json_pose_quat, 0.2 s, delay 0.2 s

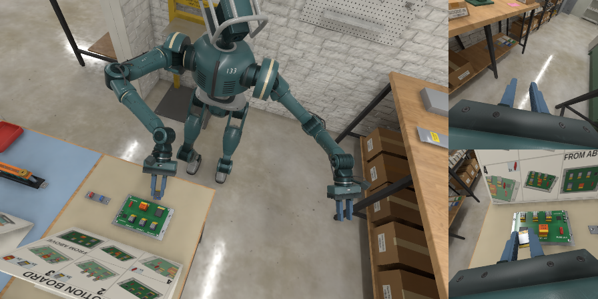R 653 -49 111, 74 14 -66, 20 -98 2, 21. L 527 642 122, 77 33 -55, 40 -91 1, 27. Base. Camera 910 168 888, -56 -4 -83, -27 95 13
{"right": {"position": [0.653, -0.049, 0.111], "rotation": [0.031, -0.906, -0.097, -0.412], "gripper": 0.021}, "left": {"position": [0.527, 0.642, 0.122], "rotation": [0.095, -0.860, -0.183, -0.467], "gripper": 0.027}, "base": [0.000, 0.000, 0.000]}

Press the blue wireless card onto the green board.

{"right": {"position": [0.692, -0.040, 0.087], "rotation": [-0.009, -0.909, -0.003, -0.417], "gripper": 0.000}, "left": {"position": [0.527, 0.642, 0.121]}}
